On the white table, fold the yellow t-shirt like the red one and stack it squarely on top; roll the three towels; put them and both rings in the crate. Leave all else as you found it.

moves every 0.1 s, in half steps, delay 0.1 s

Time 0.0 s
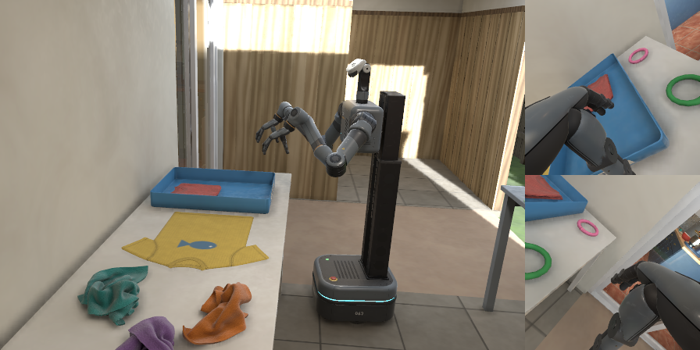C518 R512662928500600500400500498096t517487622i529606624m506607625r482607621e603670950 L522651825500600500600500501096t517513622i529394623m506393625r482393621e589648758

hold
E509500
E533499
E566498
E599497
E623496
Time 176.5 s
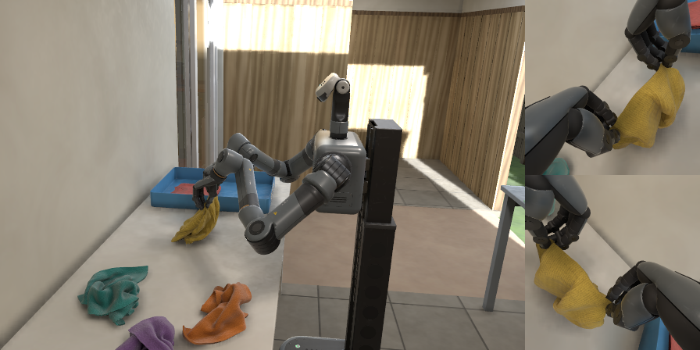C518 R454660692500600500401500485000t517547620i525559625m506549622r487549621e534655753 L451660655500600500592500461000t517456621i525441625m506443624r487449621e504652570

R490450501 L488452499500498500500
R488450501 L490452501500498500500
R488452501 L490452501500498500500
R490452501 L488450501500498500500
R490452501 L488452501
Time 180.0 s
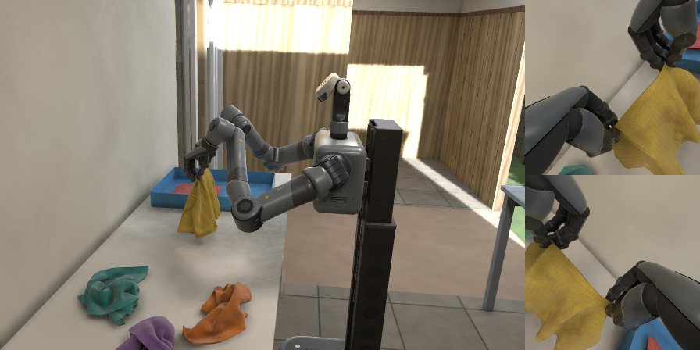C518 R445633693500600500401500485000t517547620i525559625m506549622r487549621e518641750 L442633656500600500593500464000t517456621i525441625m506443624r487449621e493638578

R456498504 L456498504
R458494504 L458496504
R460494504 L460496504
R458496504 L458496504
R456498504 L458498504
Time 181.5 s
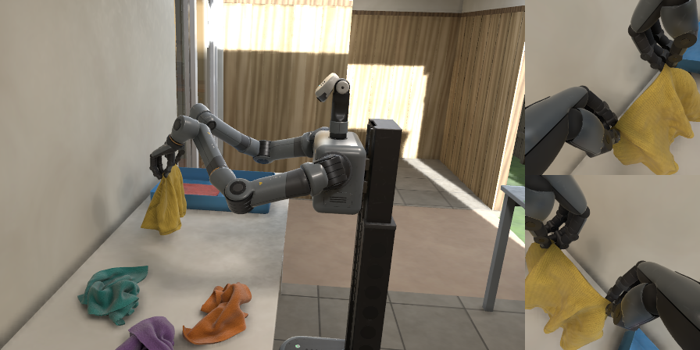C518 R415633695500600500401500485000t517547620i525559625m506549622r487549621e505630740 L412633659500600500593500464000t517456621i525441625m506443624r487449621e486627589

R500520500 L500520500
R500520500 L500520500
R500520500 L502520500
R502520500 L504520500
R514526499 L514526499
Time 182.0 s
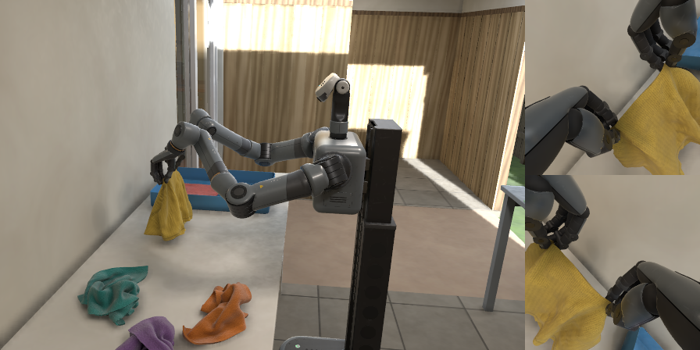C518 R415638695500600500401500485000t517547620i525559625m506549622r487549621e507633741 L412638659500600500593500464000t517456621i525441625m506443624r487449621e488630588

R524530498 L524530498
R530532497 L530532497e514522475
R530532497 L530532497e514522477
R530532497 L530532497
R530534497 L530534497
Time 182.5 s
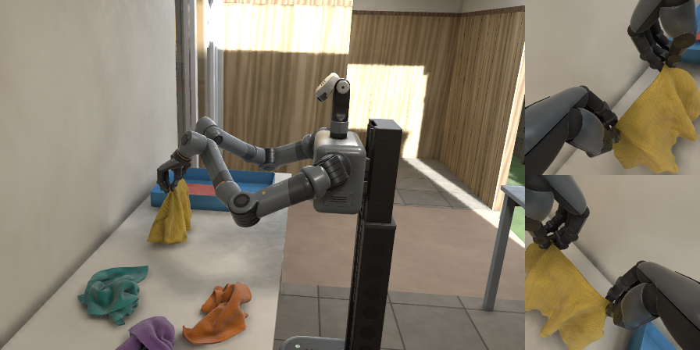C518 R422647694500600500401500485000t517547620i525559625m506549622r487549621e512639744 L419647658500600500593500464000t517456621i525441625m506443624r487449621e491636583

R530534497 L530532497
R528532498 L528530498
R518518498 L518518498
hold
hold
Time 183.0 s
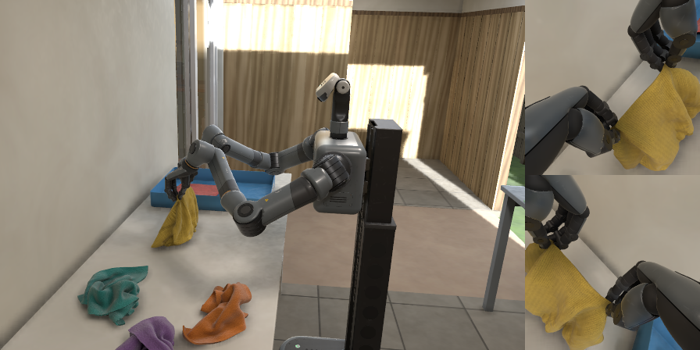C518 R428654694500600500401500485000t517547620i525559625m506549622r487549621e518645747 L425654658499600500593500464000t517456621i525441625m506443624r487449621e494642580

L500500500
hold
R502500498 L502500500
R512512497 L512512499
R524526498 L524526498
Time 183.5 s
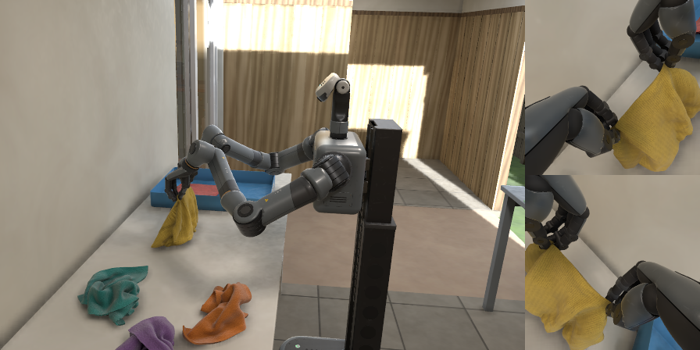C518 R428654694500600500401500485000t517547620i525559625m506549622r487549621e518645747 L425654658500600500593500464000t517456621i525441625m506443624r487449621e494642580

R530534499 L530534495
R530534497 L530532497
R530534495 L530532497
R530532497 L530534497
R530532497e527512514 L530534497
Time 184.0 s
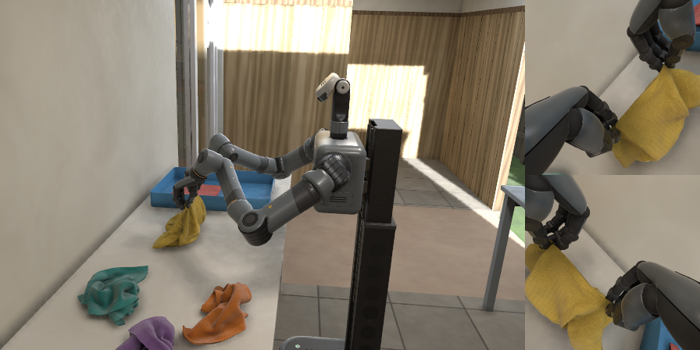C518 R436663693500600500401500485000t517547620i525559625m506549622r487549621e524651749 L433663657500600500593500464000t517456621i525441625m506443624r487449621e499648576

R530534497 L530532497
R530534497 L530532497
R530534497 L530534497
R530532497500500502500 L530530497
R532528497500500504500 L532528497502502504500
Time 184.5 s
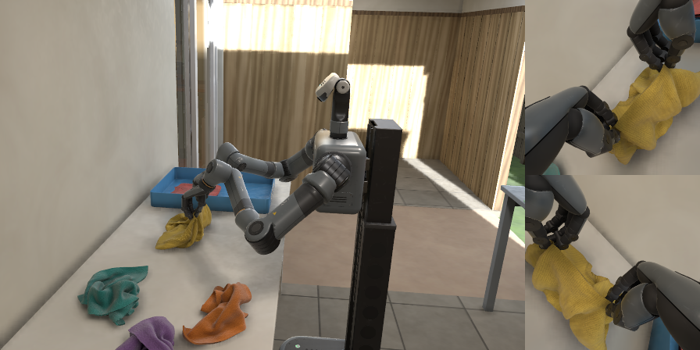C518 R444672692500600500401500485000t517547620i525559625m506549622r487549621e532655752 L441672656500600500593500464000t517456621i525441625m506443624r487449621e505654572

R534528497499500506500 L536528497503502506500
R534528497499500506500 L536528495503500506500
R534528497499500506500 L534528497503500506500
R534528497499498506500 L534528497503500506500
R534528497501500506500 L532526497503500506500
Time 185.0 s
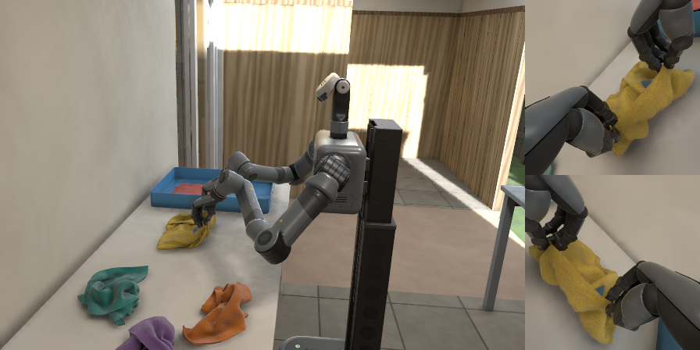C518 R453680692494600499401494485000t517547620i525559625m506549622r487549621e543659754 L450680655494600502593506464000t517456621i525441625m506443624r487449621e513659567

R534528497501500506500 L534528497502500504500
R534528497499500506500 L534528497502500504500e528510481
R534530497498500504500 L534528497503500506500e528510481
R534528497498500504500 L534528495501500506500e531512483
R534528497501500506500 L534528497503500506500m500510495e531512485
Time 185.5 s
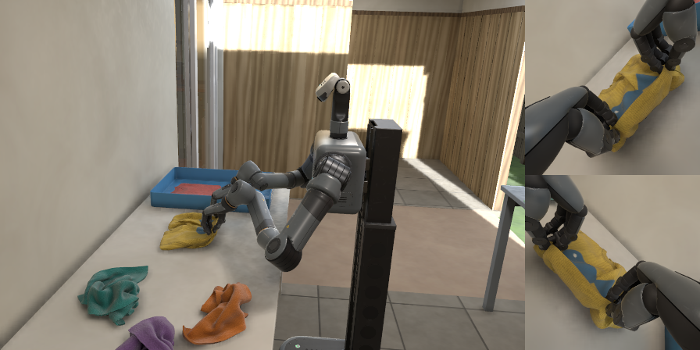C518 R462687691489599498402488485000t517547620i525559625m506549622r487549621e555662756 L459687655489599504593512464000t517456621i525441625m506443625r487449621e521663562

R530524497501500506500 L530522497503500506500
R526518498498500504500 L526518498502500504500
R524514498498500504500 L524514498502500504500
R524516498500500504500 L524514498500500504500
R524514498500500504500 L524514496500500504500
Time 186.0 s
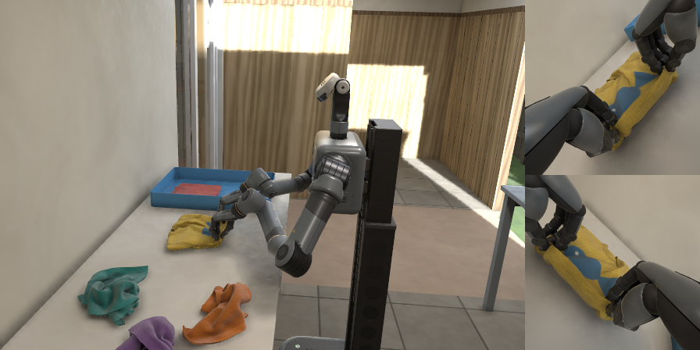C518 R469692690484599497403483485000t517547620i525559625m506549622r487549621e565664757 L466692654484599506592517464000t517456621i525441625m506443624r487449621e528665559

R524514498498500504500 L524514498502500504500
R524514498498500504500 L524514498502500504500
R524514498500500504500 L524512498502500504500
R516510499 L516510499
R506504499500500502500
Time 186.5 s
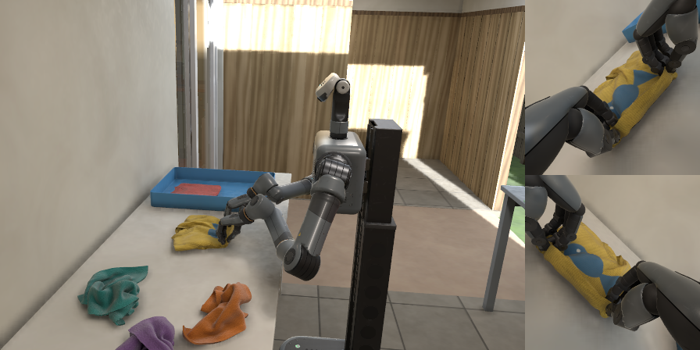C518 R475696690480598497403480485000t517547620i525559625m506549622r487549621e573664756 L472696653481598508591521465000t517456621i525441625m506443624r487449621e535667557

hold
hold
hold
R502498500 L502498500
R504498500t503518491i498480492m500498499r500501500 L504498500t503480490i498519492m500508496r500499500
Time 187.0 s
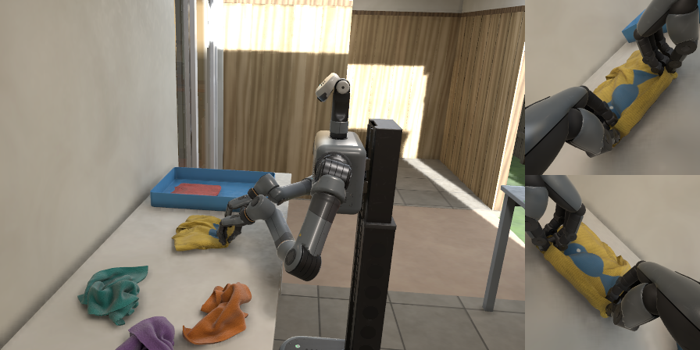C518 R475696690479598497403479485000t517547620i525559625m506549622r487549621e575664756 L472696653481598508591521465000t517456621i525441625m506443624r487449621e535667557

Rt501503499i499490497m500504501r499506500 L506500499t501495498i499509497m500502499r500495500
R504500500t500492503i500497499m500508502r499508500 L506500499t500507502i500502499m500498500r499493500
R506498499t500484503i500503499m500509501r499508500 Lt500514502i500497499m500494500r499490500
R506498499t500487503i500499499m500508503 L504498498t499511503i500499500m500497500r500496500
R504498500t500487501i500505499m500511502r499507500 L506498497t500512501i501493500m500493500r499493500
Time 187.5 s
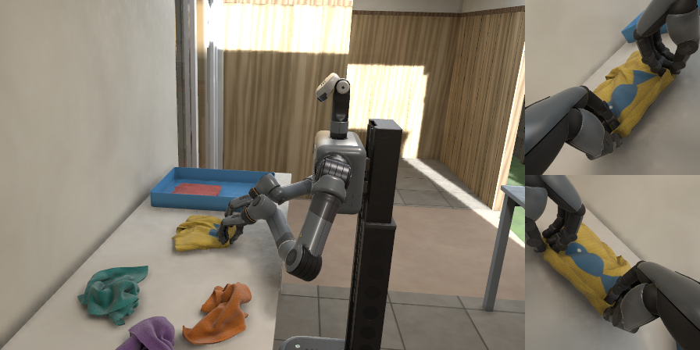C518 R477696690479598497403479485005t517537623i525560625m506557623r486558621e575664756 L473696653481598508591521465008t517465623i525440624m506440624r486440621e536667556

R504498500t500497500i500502500m500505501r500504500 L504498500t500504500i500497500m500498500r500497500
R504498500500500498500t500494500i501506500m500507500r499507500 L504496500t500504500i501494500m500495500r499494500
R504496502t500499500i500502500m500502500r500503500e497492508 L504494500t500501500i500498500m500498500r500498500
R504494502500500498500t500495500i500505500m500505500r499506500 L504494498498500498500t500504500i500496500m500496500r500495500
R504494502t500498500i500502500m500502500r500502500 L504494498t500502500i500498500m500498500r500498500
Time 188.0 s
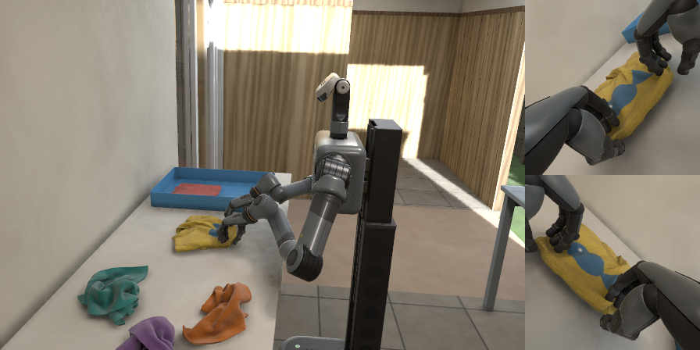C518 R478695690480598497403480485021t517528624i525565624m506566625r486565621e576664757 L475695653481598508591520465022t517472624i525434625m506434624r486434621e536667556

R504494500500500498500t500495500i500504500m500504500r500505500 L504494500500500498500t500504500i500496500m500496500r500496500
R504494502502500498500t500498500i500502500m500502500r500502500 L504494498500500498500t500502500i500498500m500498500r500498500
R504494502502500498500t500496500i500504500m500504500r500504500 L504494498498500498500t500504500i500496500m500496500r500496500
R504494502500500498500 L502494498498500498500
R502496500500500498500 L502496500500500498500
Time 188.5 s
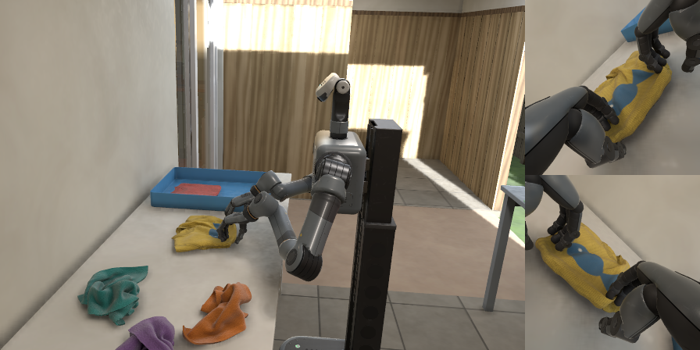C518 R479693690482598497403482485031t517523624i526571625m506571625r485571621e575663758 L476693652483598506592518464031t517477624i526429625m506429625r485429621e536667556

hold
hold
hold
R491484507500502496500 L492484495498496496500
R483468514501504492500 L481468490497492492500e472492506
R481460516501506490500 L477462488497492490500
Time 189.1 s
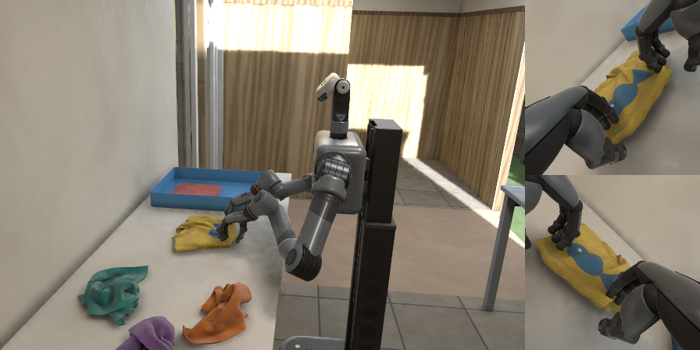C518 R479692691484599497402483486033t517522624i526572625m506572625r485572621e574662759 L475692652485599505592516465034t517478624i526428625m506428625r485428621e535667556

R481460516501506490500 L477462486497490490500
R481460514501506492500 L479460488497490492500
R477462516501506492500 L475464488497490492500
R458476520501510492500 L457478486497490492500
R436492522499512492500 L436494484497490492500
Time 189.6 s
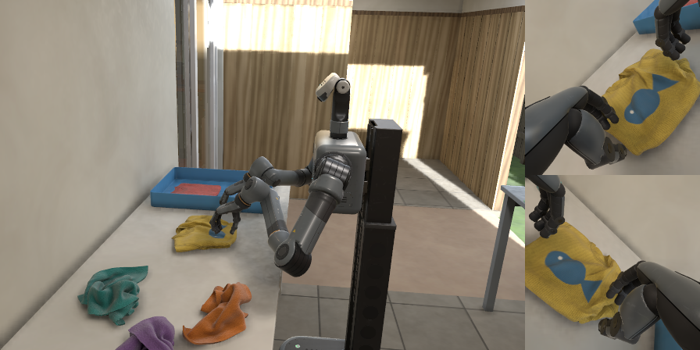C518 R473682695492600499401492491033t517522624i526572625m506572625r485572621e563661759 L469682648492600502596508473034t517478624i526428625m506428625r485428621e527665560

R424500523499512494500 L426500482497488494500
R424500525499512494500 L426500484499488494500
R426498525499512494500 L430498484499488494500
R428498524501512494500 L430498482499488494500e465482515
R428498524501512494500 L428500482499488494500
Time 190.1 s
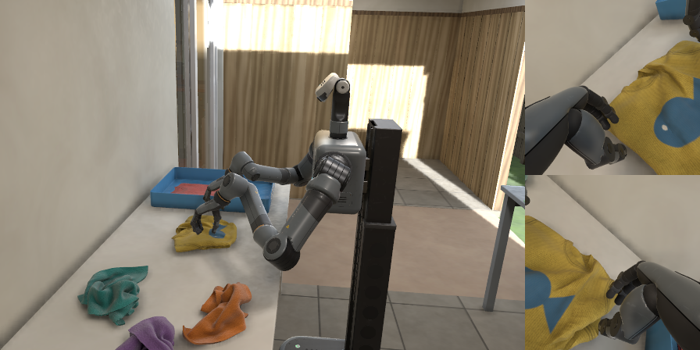C518 R457681701499600499400499501033t517522624i526572625m506572625r485572621e547661755 L453681644499600501598501483034t517478624i526428625m506428625r485428621e519663565

R428500524499510494500 L428502482497490494500
R439510519500506496500 L441510489498494496500
R455522512500502498500 L457520494500498498500
R463526509500500498500 L465526495500500498500
R463526509 L463526495500500498500
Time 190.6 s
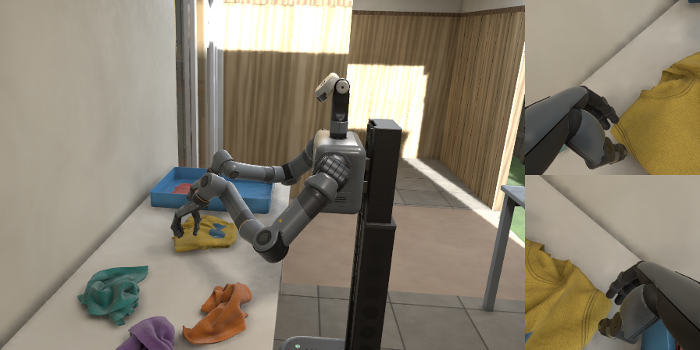C518 R438683706505600500401505509033t517522624i526572625m506572625r485572621e535658750 L435683640505600499599495491034t517478624i526428625m506428625r485428621e511659569

R461526510500500498500 L461528495
R465526509 L464526497500500498500
R478514506 L478514498
R494504501
hold
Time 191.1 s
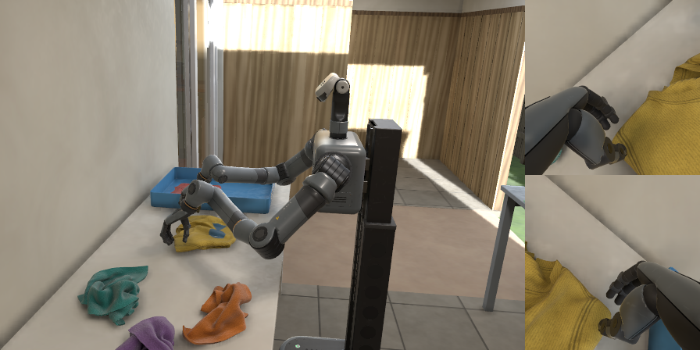C518 R429690709507600500401507509033t517522624i526572625m506572625r485572621e530657747 L426690639507600499599493491034t517478624i526428625m506428625r485428621e508658572

hold
R500508500e500498504 L500508500
R498518498e500498502 L498518502
R498522498 L498520504
R498520496 L500518502
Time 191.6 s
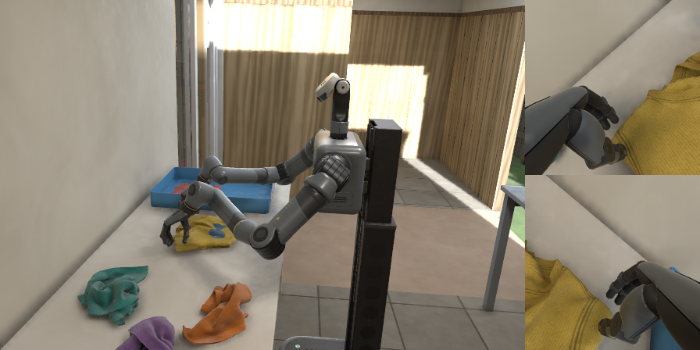C518 R429691708507600500401507509033t517522624i526572625m506572625r485572621e530657747 L426691639507600499599493491034t517478624i526428625m506428625r485428621e509658572

R498520496 L500518502
R498518498 L500518502
R498516500 L500514502
R500512500 L500510502
R500510500 L500508500
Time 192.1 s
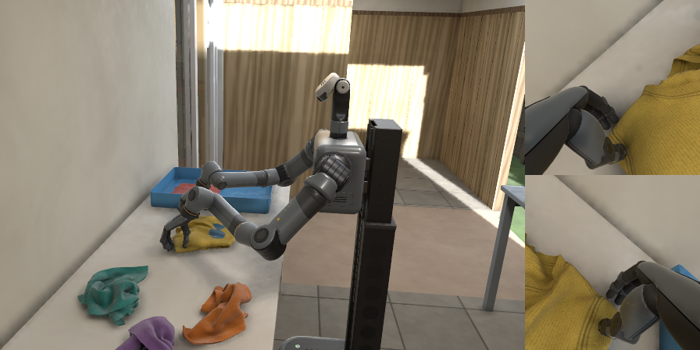C518 R428696708507600500401507509034t517522624i526572625m506572625r485572621e530658746 L426696640507600499599493491034t517478624i526428625m506428625r485428621e510659573

R500508500 L500508500
R500508500 L500510500
R500510500t500502500i500498500m500498500r500498500 L500510500t500498500i500502500m500502500r500502500
R502506500t500505500r501494500 L502506500t500494499m500501500r501506500
R504502500t501511498i500495499m500497499 L504504500t501489498i500505499m500502499
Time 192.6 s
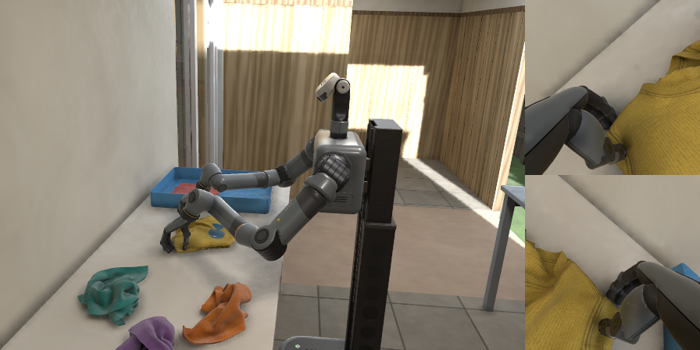C518 R428699707507600500401507509033t517522624i526572625m506572625r485572621e530659746 L425698640507600499599493491034t517478624i526428625m506428625r485428621e510660574

R504502500t502519495i499491498m500495498r500496500 L506504497t502480495i499510498m500505499
R504502500t503525492i499487497m500492498r500497500 L504504498t503473491i499515496m500508498
Rt503525491i499486496m500492498 L504502498t503474489i499515495m500509497r500502500
R502500500t502518492i499488496m500493498r500497500 L504502500t502482492i499512496m500508498r500503500
R504500500t502514494m500494498r500496500 L504500500m500506499r500504500
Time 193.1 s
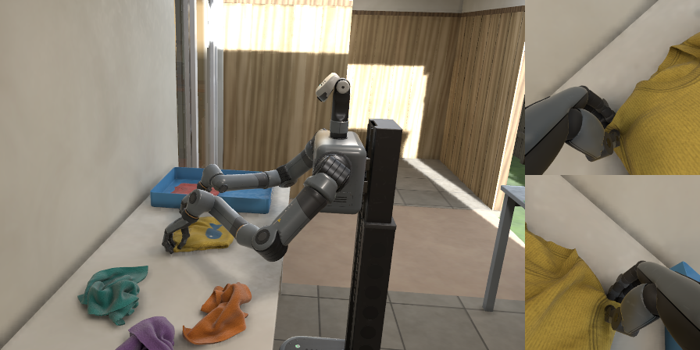C518 R429699707507600500401507509003t518544619i525562623m506564623r486565621e531659746 L426698640507600499599493491001t518455618i525439622m506436622r486434621e511660573

R504500500t502515493i499487496m500493498 L504500500t502486494i499512496r500504500
R504500500r500497500 L504500500t502485494i499514496m500505499r500504500
R504500500t502517492i499485495m500492498r500497500 L504500500t503484493i499515495m500506498r500503500
R504500500t502519491i499484494m500492498 L504500500t503483492i499516495m500507498r500503500
R504500500i499483494m500492497r500498500 L506502499t503482491i499517494m500508498r500503500
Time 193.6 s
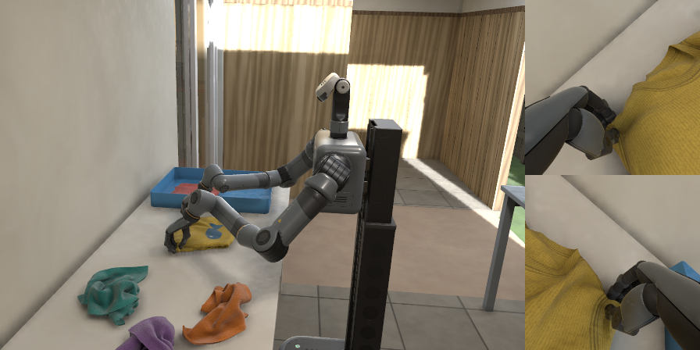C518 R430699707506600499401507509001t518544619i525562624m506562623r486560621e532660746 L427698640507600499599493491000t518454619i525439623m506439623r486440621e511661572

R506500499t502520491m500491497 Lt503481491
Rt502520490i499482493r500498500 L504502500t503480490i499518493m500508497r500502500
R504500500t503521490m500490497 L506502499r500502500
R504502500i498481493m500490496r500498500 Li498519493
hold
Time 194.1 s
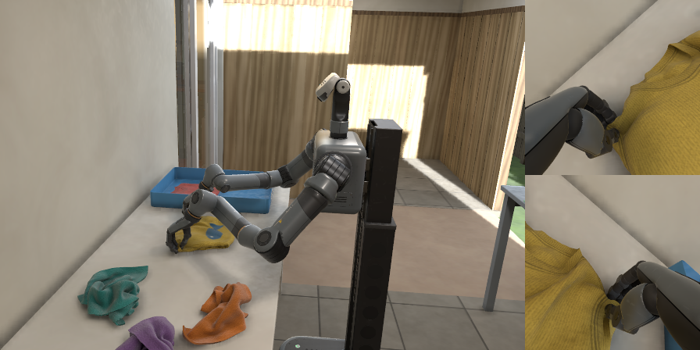C518 R431699707506600499401506509000t518545620i525562624m506561624r487557621e533660747 L429698640507600499599493491000t517454619i525439624m506441624r487443621e512661572

Rt503522489m500490496 L502502500t503480490m500509497
Ri498480492r500499500 Lt504479489i498519492m500509496r500501500
Rm500489495
Rr500499500 Li498520492m500509496r500501500
Ri498479492
hold
Rt503523488 Lt504478489
R500498500r500499500 L500502500r500501500
R504490502 L502492500500500500500
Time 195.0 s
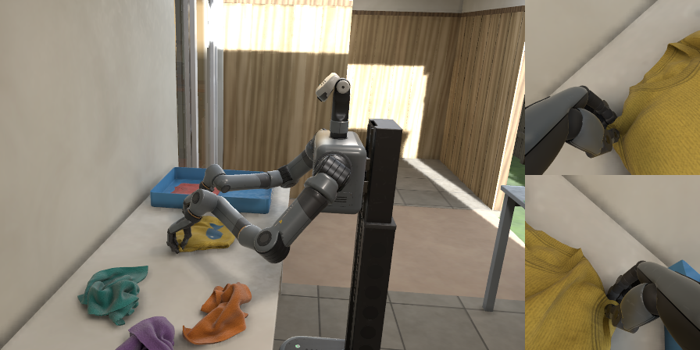C518 R431699707506600499401507509000t518545620i525562625m506561625r487555621e533660747 L429698640507600499599493491000t517454620i525439625m506441624r487445621e512661572

R506480501500500502500 L504482498500500502500t504478488m500510496
R506474501500500504500m500488496 L504474496500500504500i498521492
R506470499500500504500m500488495 L504472496500500504500e497492488
R506470499500500504500 L502474496500500504500t504477488
R506472501500500504500t503524487i498479491 L502474498500500504500i498521491m500511495r500501500
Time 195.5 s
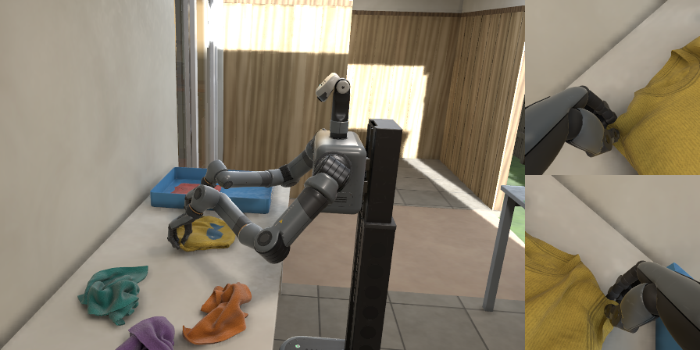C518 R433693707504600500400504509000t518545620i525562625m506560625r487554621e534660748 L430693639504600499600496491000t517454620i525440625m506441625r487446621e512660570

R506474501500500504500 L502474498500500504500
R506472501 L504472498500500504500
R508472499500500502500 L504474496500500504500t504476487i498522491
R508472501500500504500 L504472498
R514466501 L512466497
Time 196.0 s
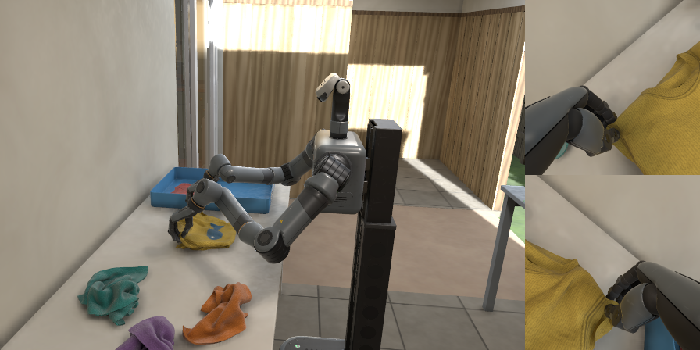C518 R435686708501600500400501509000t518545620i525562625m506560625r487554621e535659750 L430686638500600500600500491000t517454620i525440625m506441625r487447621e512659568

R522458500 L520456496r500501500
R526454500 L524454496
R528452500 L524454496
R526454500e501486516 L522454496
R526454500 L522452496
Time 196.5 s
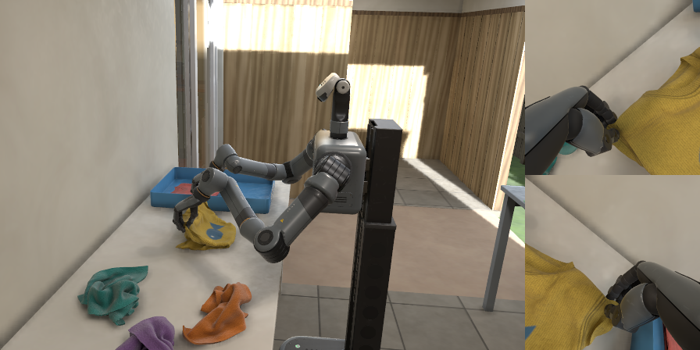C518 R441674708500600500400500509000t518545620i525562625m506560625r487554621e536657753 L436674637500600500600500491000t517454620i525440625m506441625r487448621e512658566

R526452500 L522454496500500500500e493488491
R526454500 L522454496
R526452500 L524452494
R526454500 L524454496
R526454502 L522454496
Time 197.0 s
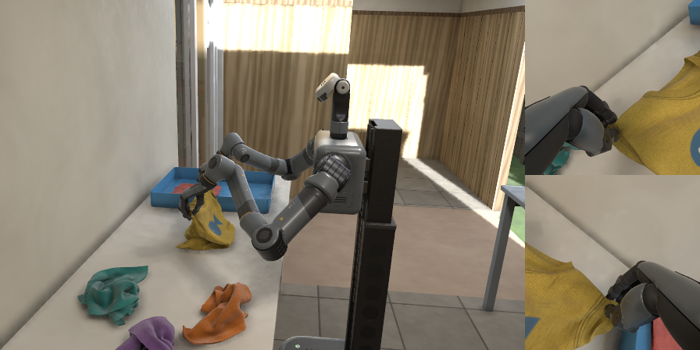C518 R447662708500600500400500509000t518545620i525562625m506560625r487554621e537654756 L442662636500600500600500491000t517454620i525440625m506441625r487448621e510655565

R526454500 L522454496
R526454500 L522452496
R524454500 L522452496
R518452500 L518454496
R512452499 L512454497e481470494
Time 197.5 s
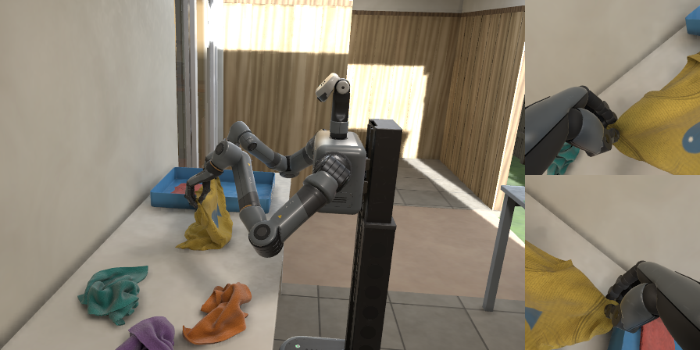C518 R454649708500600500400500509000t518545620i525562625m506560625r487554621e535652757 L448649635500600500600500491000t517454620i525440625m506441625r487448621e507653566

R508454499 L508454497e476456484
R506454499e481470510 L506452497e476452482
R508454499e486456521 L506454497e478452484
R508452501e488448525 L508452499e480450484
R508452499e490448523 L508452499e483450485
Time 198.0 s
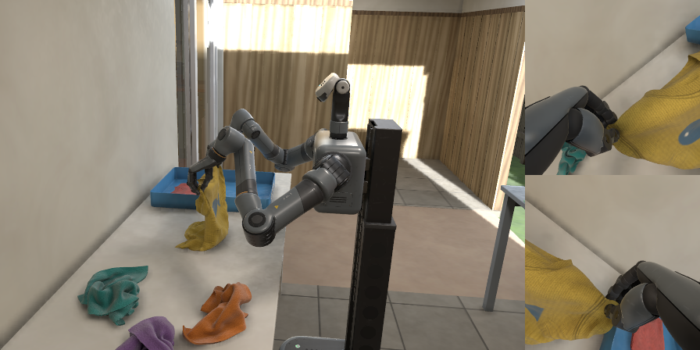C518 R456637708500600500400500509000t518545620i525562625m506560625r487554621e530645759 L450637634500600500600500491000t517454620i525440625m506441625r487448621e502642562

R508452499e492448521 L508452497e485448485
R508452499e494448519 L508454497e487448485
R510454499e496448518 L508454497e489448485
R508452499e498448518 L508452497e491446487
R508456501e499450514 L508456499e495450486
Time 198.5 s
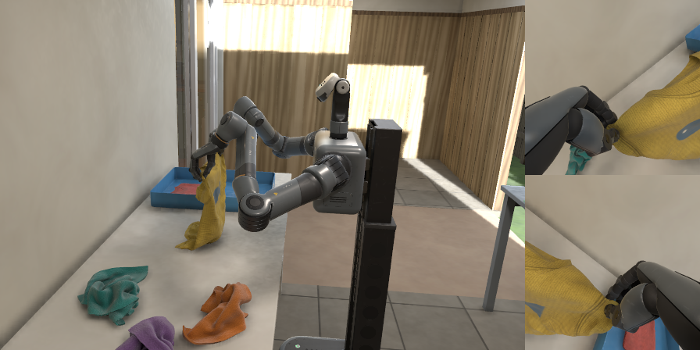C518 R459624708500600500400500509000t518545620i525562625m506560625r487554621e528630765 L452624634500600500600500491000t517454620i525440625m506441625r487448621e498628559

R506472501e501468510 L504472500e497468494
R502490500 Le500490496
hold
hold
hold
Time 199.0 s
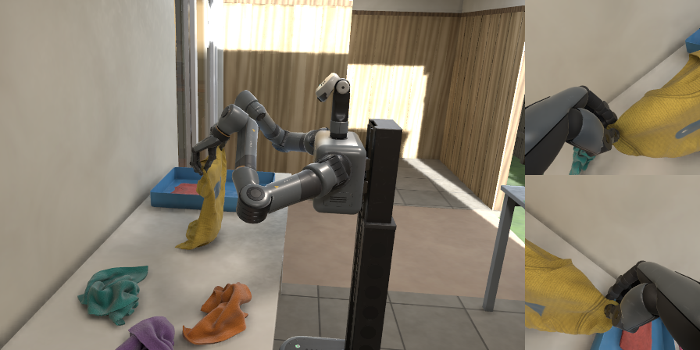C518 R459619708500600500400500509000t518545620i525562625m506560625r487554621e528623767 L452620634500600500600500491000t517454620i525440625m506441625r487448621e497621557

hold
hold
hold
hold
hold
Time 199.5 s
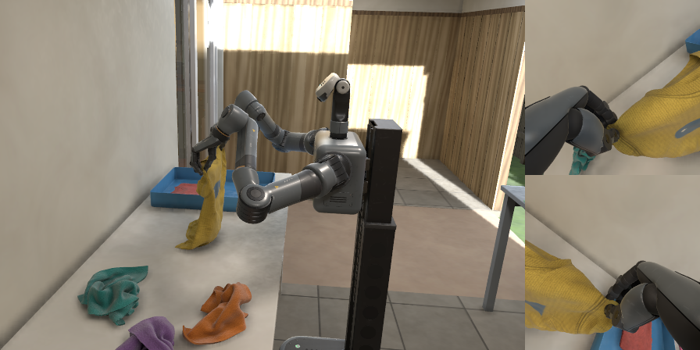C518 R459619708500600500400500509000t518545620i525562625m506560625r487554621e528623767 L453620634500600500600500491000t517454620i525440625m506441625r487448621e497621557

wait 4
R490478497500500504500e499470506 L490478497500500504500e501468492
R480456496501500506500e499438510 L479456494501500506500e504438480
R476444496501500506500e494436505 L475444492501500506500e504426480
R476444496499500506500e486454495 L475446492501500506500e505434488
R475446494499500508500e488454495 L473446494501500508500e502452498
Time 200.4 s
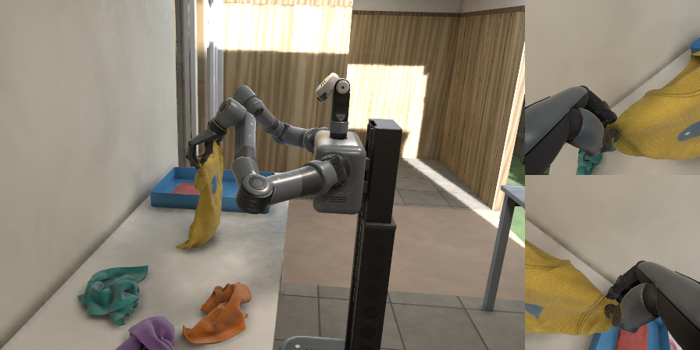C518 R455612708497600501400497509000t518545620i525562625m506560625r487554621e527614768 L449612633497600500600503491000t517454620i525440625m506441625r487448621e498611554

R474448496501500508500e490458495 L473446494503500508500e498468504
R474446496501500508500e483466487 L473446494503500506500
R475448494501500506500 L475446494501500506500
R475448494501500506500 L475448494501500508500
R476446496501500508500 L473448494501500508500
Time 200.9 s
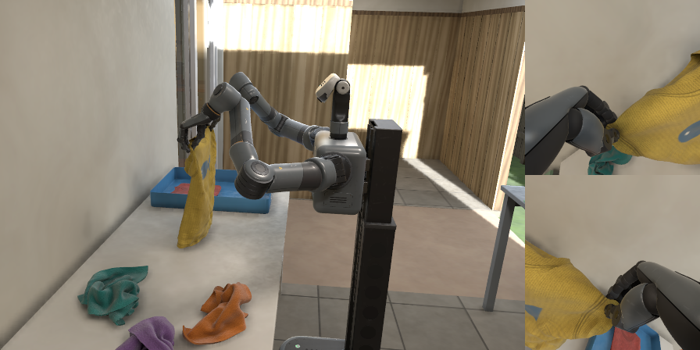C518 R448598706491600501401491509000t518545620i525562625m506560625r487554621e522604764 L442598631491600501599509491000t517454620i525440625m506441625r487448621e497602556

R476446496501500508500 L473446494501500508500
R476446496501500508500 L475446494501500508500
R476448496501500508500 L475448494501500508500
R474452496499500508500 L473452494501500508500
R464470499501500508500 L464470497501500508500
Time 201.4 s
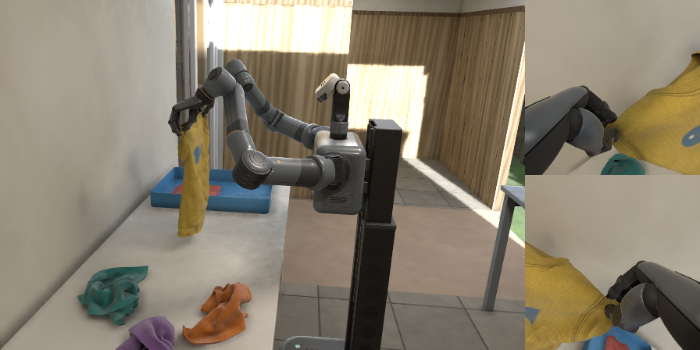C518 R441583705484599502402484509000t518545620i525562625m506560625r487554621e516597758 L434583630484599502598516491000t517454620i525440625m506441625r487448621e495596560

R454488504501500510500 L454490502501500510500
R448500505501500510500 L448500505501500512500
R448502507501500510500 L446502505501500512500e495498508
R448500505501500512500 L448500505501500510500
R450500504501500512500 L452500504501500512500
